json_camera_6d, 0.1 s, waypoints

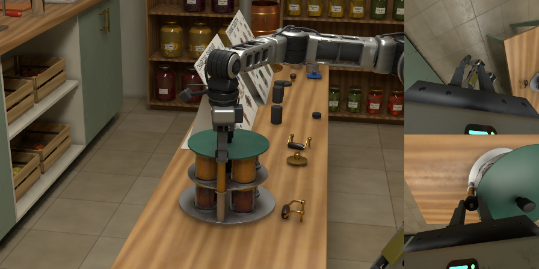R 45 42 1539, -1 93 36, -2 -36 93, 29. L 399 106 1126, 0 93 36, -70 -26 67, 30. Base. Camera 774, 1 -93 -36
{"right": {"position": [0.045, 0.042, 1.539], "rotation": [-1.000, 0.003, -0.024, -0.023, -0.362, 0.932], "gripper": 0.029}, "left": {"position": [0.399, 0.106, 1.126], "rotation": [-0.718, 0.249, -0.651, -0.696, -0.262, 0.668], "gripper": 0.030}, "base": [0.000, 0.000, 0.000]}

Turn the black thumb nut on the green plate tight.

{"right": {"position": [0.044, 0.040, 1.539], "rotation": [-0.791, -0.224, 0.569, 0.611, -0.284, 0.739], "gripper": 0.001}, "left": {"position": [0.399, 0.106, 1.127], "rotation": [-0.718, 0.248, -0.651, -0.696, -0.262, 0.668], "gripper": 0.030}, "base": [0.000, 0.000, 0.000]}
